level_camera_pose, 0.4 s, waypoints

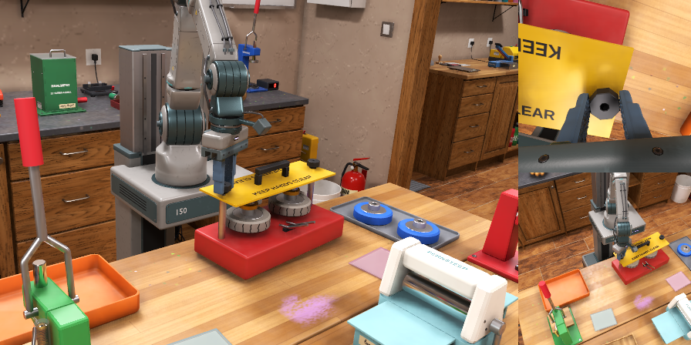R -47 415 1085, 1 100 0, -46 0 -89, 31. Base. Camera 599, 2 33 94, 100 -7 0
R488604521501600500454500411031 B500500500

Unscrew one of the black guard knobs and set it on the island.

R488603521500600499537499407001
